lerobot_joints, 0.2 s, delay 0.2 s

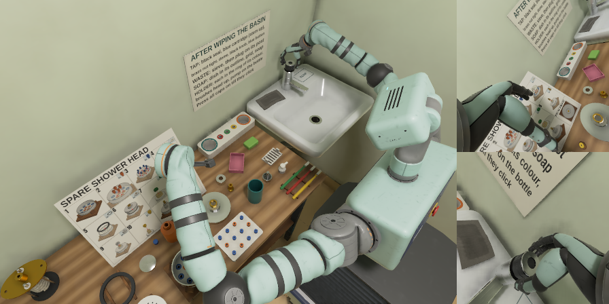R joints 80 62 -36 63 97 -88 30, 696 -361 202, -2 0 -100, 99 17 -2, 53, tips 12 5 104, 22 71 105, 5 70 106. L joints 73 99 -32 99 130 -90 32, 519 381 314, 0 0 -100, -94 34 0, 81, tips 13 10 103, 18 -89 104, 3 -90 105. Torso joints 166. Base. Camera 100 564 968, 45 -40 -80, -69 -72 -4
{"right_j1.pos": 79.8, "right_j2.pos": 61.6, "right_j3.pos": -36.3, "right_j4.pos": 63.4, "right_j5.pos": 96.8, "right_j6.pos": -88.0, "right_j7.pos": 30.4, "right_grip.pos": 66, "right_thumb_x.pos": 11.7, "right_thumb_y.pos": 5.1, "right_thumb_z.pos": 104.0, "right_index_x.pos": 21.8, "right_index_y.pos": 71.4, "right_index_z.pos": 105.4, "right_middle_x.pos": 4.6, "right_middle_y.pos": 70.2, "right_middle_z.pos": 105.9, "left_j1.pos": 73.1, "left_j2.pos": 98.9, "left_j3.pos": -32.5, "left_j4.pos": 98.8, "left_j5.pos": 129.7, "left_j6.pos": -89.7, "left_j7.pos": 32.4, "left_grip.pos": 100, "left_thumb_x.pos": 12.7, "left_thumb_y.pos": 10.3, "left_thumb_z.pos": 103.3, "left_index_x.pos": 17.8, "left_index_y.pos": -89.0, "left_index_z.pos": 104.3, "left_middle_x.pos": 3.4, "left_middle_y.pos": -89.5, "left_middle_z.pos": 105.3, "t1.pos": 166.0, "forward.pos": 0.0, "left.pos": 0.0, "turn_left.pos": 0.0}

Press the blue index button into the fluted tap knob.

{"right_j1.pos": 82.3, "right_j2.pos": 62.0, "right_j3.pos": -36.5, "right_j4.pos": 63.8, "right_j5.pos": 98.4, "right_j6.pos": -91.3, "right_j7.pos": 32.8, "right_grip.pos": 48, "right_thumb_x.pos": 12.8, "right_thumb_y.pos": 13.7, "right_thumb_z.pos": 104.6, "right_index_x.pos": 20.1, "right_index_y.pos": 64.0, "right_index_z.pos": 105.4, "right_middle_x.pos": 5.4, "right_middle_y.pos": 63.4, "right_middle_z.pos": 105.2, "left_j1.pos": 73.0, "left_j2.pos": 98.9, "left_j3.pos": -32.5, "left_j4.pos": 98.8, "left_j5.pos": 129.7, "left_j6.pos": -89.6, "left_j7.pos": 32.3, "left_grip.pos": 100, "left_thumb_x.pos": 12.7, "left_thumb_y.pos": 10.3, "left_thumb_z.pos": 103.3, "left_index_x.pos": 17.8, "left_index_y.pos": -89.0, "left_index_z.pos": 104.3, "left_middle_x.pos": 3.4, "left_middle_y.pos": -89.5, "left_middle_z.pos": 105.2, "t1.pos": 166.1, "forward.pos": -0.1, "left.pos": 0.0, "turn_left.pos": 0.0}
